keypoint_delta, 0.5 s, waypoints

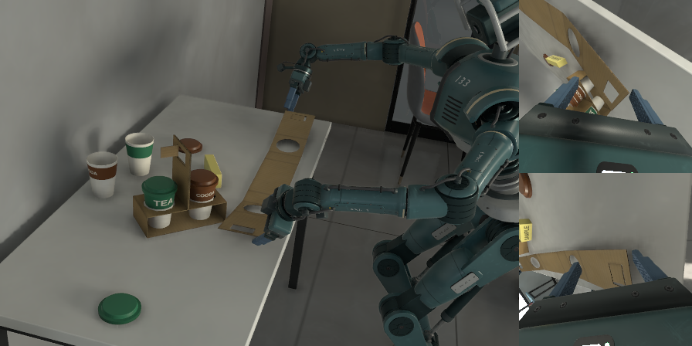R 181 832 2038, -27 84 -48, 20 53 82, 92. L 81 807 1242, -39 72 57, -19 54 -82, 92. Base. Camera 900, 4 48 88, 100 -9 0

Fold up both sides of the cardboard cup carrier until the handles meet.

R494525489499500500499500500 L488525517500500500500501500 B500500500
